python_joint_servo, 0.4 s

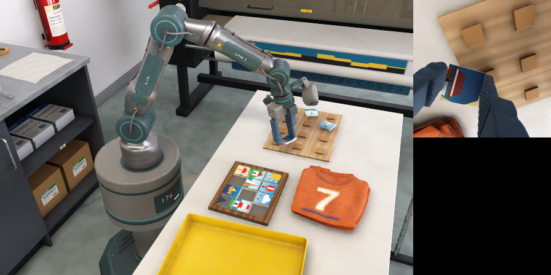R joints -30 18 102 3 47 47, 519 293 72, 18 15 -97, 31 93 20, 46. Torso joints 17. Base. Camera 1067 -803 915, -53 62 -58, 78 63 -4
arm.servo_j([-0.522, 0.319, 1.772, 0.057, 0.813, 0.826])
arm.gripper.move(0.046)
torso.move(0.017)
base.move(0.000, 0.000, 0.000)

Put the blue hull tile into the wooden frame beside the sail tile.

arm.servo_j([-0.453, 0.221, 1.905, -0.027, 0.792, 0.222])
arm.gripper.move(0.043)
